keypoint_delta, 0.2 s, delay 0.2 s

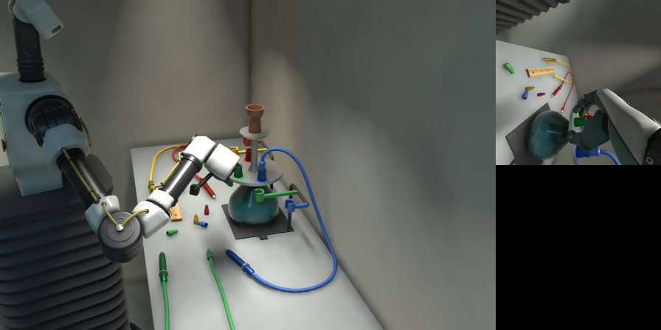R -62 691 1307, 36 78 51, -60 -22 77, 34, tips 15 22 124, 24 72 125, 7 71 125, -10 41 66, -22 39 59. Base. Camera 922, 0 44 90, 100 -1 0

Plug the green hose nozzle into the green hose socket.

R508550515469528439508533450t500499500i500500500m500500500r500500500l501500500 B500500500
